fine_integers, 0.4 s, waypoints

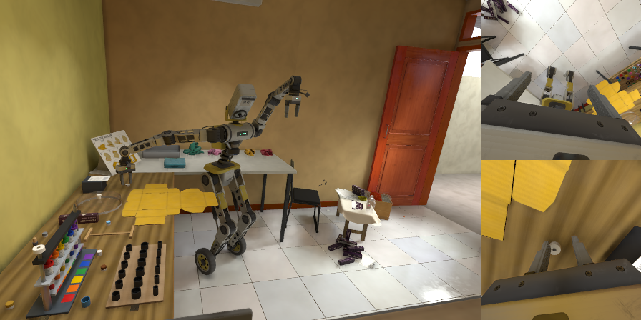R -304 -650 30, 0 0 -100, 0 -100 0, 42. L 439 78 532, 0 0 -100, 0 -100 0, 110. Base. Camera 1320 -1413 693, -63 73 -27, 75 66 7
-30411,-64970,3025,31412,67,-52,4179,43945,7786,53157,31408,22,27,11000,0,0,0

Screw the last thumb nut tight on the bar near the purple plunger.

-31985,-63370,2990,31392,8,5,4179,43958,7769,53109,31411,26,23,11000,-18,2,0
